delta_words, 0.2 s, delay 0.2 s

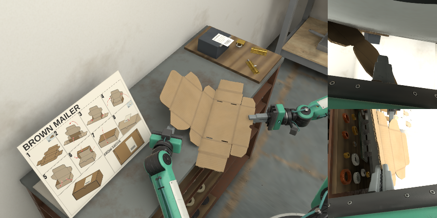R 357 1065 931, -100 1 -5, -1 -100 0, 2. L 35 1013 848, 24 20 95, -97 1 25, 0. Base. Camera 1891, 0 74 68, 100 0 0

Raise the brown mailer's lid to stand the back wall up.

R right 0 tipaway 0 close 2 L right 56 up 5 away 10 tipnear 1 cw 5 open 1 B500500500
